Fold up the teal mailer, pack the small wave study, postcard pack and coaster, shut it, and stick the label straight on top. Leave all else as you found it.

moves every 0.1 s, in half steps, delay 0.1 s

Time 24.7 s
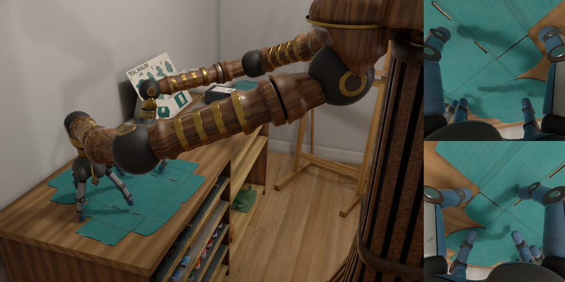C525 R433691604490598480457478413118t500432678i570500679m500570679r430500679e540604643 L405689547510598520456522413195t500610679i610500679m500390679r390500679e457599450

hold
R503502497 L504500500
R512500485t500498501 L520500499
R524500473 L538500496
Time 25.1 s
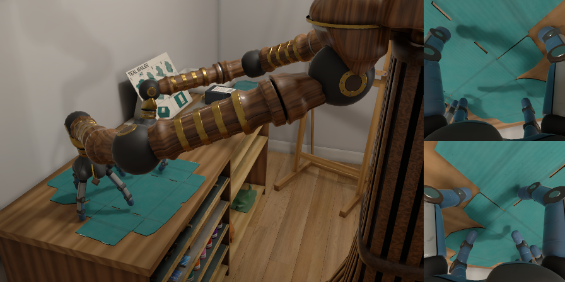C525 R433691604490598481457479412119t500431678i570500679m500570679r430500679e540604642 L405689547509598519456522413195t500610679i610500679m500390679r390500679e457599450

R536500469497498501500t500498501 L553500486503498499500
R545500473 L556500477503496499500
R548502476498496499500e526510515 L557500475501494498500e510510457
R550502477498496499500e525506514 L557500475t500499501e510508459
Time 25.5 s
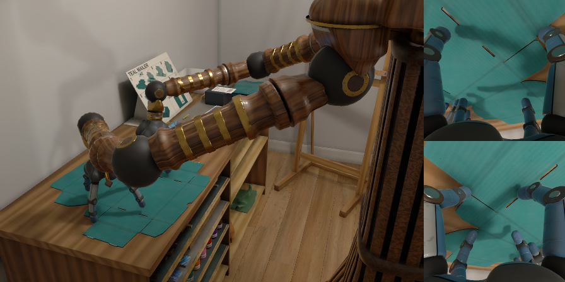C525 R440691598490598481458478412120t500430679i570500679m500570679r430500679e545607645 L416689544508598520458521412195t500610679i610500679m500390679r390500679e459601441

R550502477496496499500 L554500476501496496500e512512459
R550502477496496499500 L554500476501496496500t500499500e513514462
R552502477496496499500 L557500475501496498500e515514463
R552502477498496499500 L557500475501494498500t500498500e515512463
